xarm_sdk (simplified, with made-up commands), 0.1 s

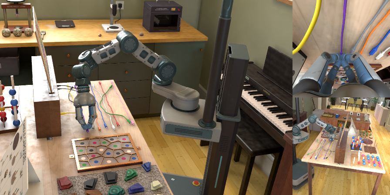R 505 306 28, -24 43 -87, -92 20 35, 3, tips 0 -12 159, 12 0 159, 0 10 157, -9 0 158. Base. Camera 37 1670 925, 12 -88 -45, -98 -17 7
arm.set_servo_cartesian([504.6, 306.3, 27.9, 158.3, 20.2, -110.1])
arm.set_gripper_position(14)
arm.move_thumb(0.0, -11.8, 158.9)
arm.move_index(11.6, 0.0, 159.1)
arm.move_middle(0.0, 9.8, 157.3)
arm.move_ring(-9.1, 0.0, 157.9)
base.move(0.0, 0.0, 0.0)

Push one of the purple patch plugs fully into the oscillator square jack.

arm.set_servo_cartesian([505.5, 305.2, 38.8, 158.3, 20.3, -110.1])
arm.set_gripper_position(0)
arm.move_thumb(0.0, 3.1, 150.8)
arm.move_index(-9.4, 0.0, 147.1)
arm.move_middle(0.0, -7.0, 147.6)
arm.move_ring(8.6, 0.0, 147.8)
